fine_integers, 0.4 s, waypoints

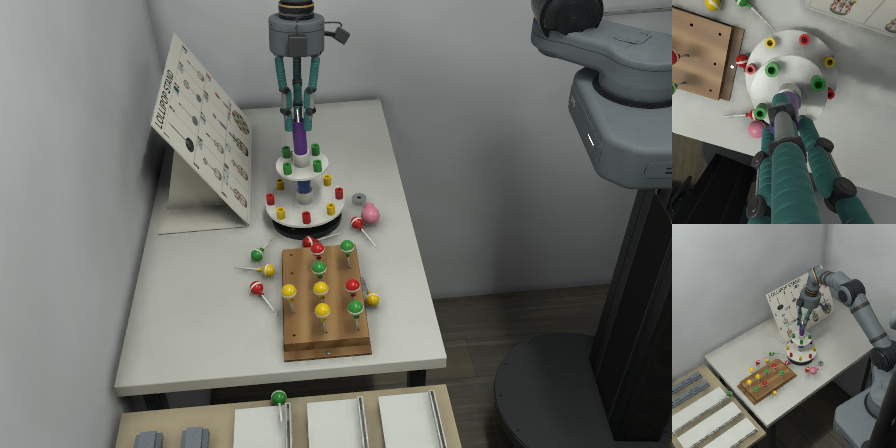R 665 -48 235, 5 18 -98, 92 -40 -3, 25. Base. Camera 512 1086 906, 6 -77 -63, -100 -4 -4
66505,-4820,23493,-25197,-16531,-2069,2538,0,0,0

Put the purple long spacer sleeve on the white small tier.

66484,-4823,23382,-25204,-16527,-2091,3957,-1,3,4
